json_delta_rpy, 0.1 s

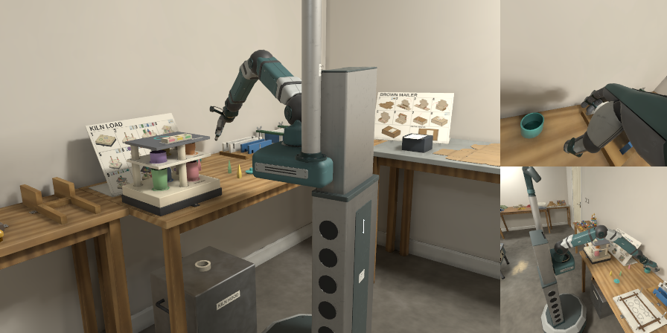R 738 -377 933, 39 13 -91, 56 -82 12, 70, tips 15 5 124, 21 90 125, 4 89 125. Base. Camera -619 1259 1326, 56 -79 -25, -82 -57 -3

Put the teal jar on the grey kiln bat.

{"arm": {"position": {"x": 17.6, "y": 10.9, "z": -10.2}, "rotation": {"roll": 0.7, "pitch": -1.1, "yaw": 0.4}}}
